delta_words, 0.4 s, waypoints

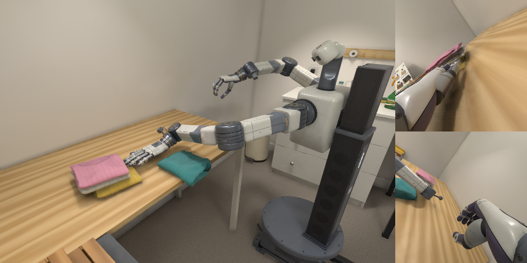R 121 327 1179, -46 88 -14, -84 -48 -27, 27, tips 15 26 124, 21 67 125, 4 68 126, -12 68 122, -27 70 109. L -237 568 831, -34 89 -31, 64 46 61, 29, tips 55 -104 74, 27 -143 98, 4 -153 102, -18 -144 98, -40 -123 85. Base. Camera 1315, 0 42 91, 100 -1 0

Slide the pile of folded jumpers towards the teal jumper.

R left 2 down 1 tipaway 0 close 1t500500500i500500500m500500500r500500500l500499500 L right 12 down 9 away 18 tipaway 1 tipright 1 close 16t500500500i500507506m500507508r501506506l500499500 B500500500
